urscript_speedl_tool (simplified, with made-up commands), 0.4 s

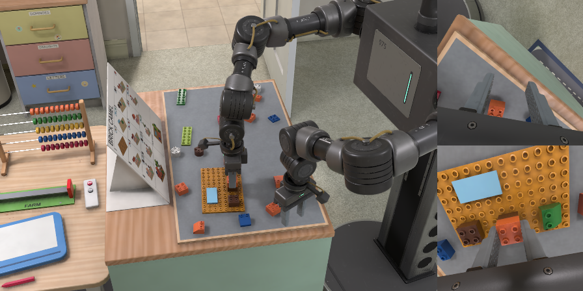R 16 1181 1205, 0 100 0, -5 0 100, 31. L 183 1161 1034, 0 100 0, -80 0 -60, 48. Base. Camera 2035, -1 65 76, 100 2 0

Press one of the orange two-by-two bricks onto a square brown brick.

right: speedl(in_tool([0.000, 0.000, -0.002, 0.00, 0.00, 0.00]), a=5)
right: rq_move(159)
left: speedl(in_tool([0.000, 0.000, 0.000, 0.00, 0.00, 0.00]), a=5)
left: rq_move(145)
set_base([0.000, 0.000, 0.000])
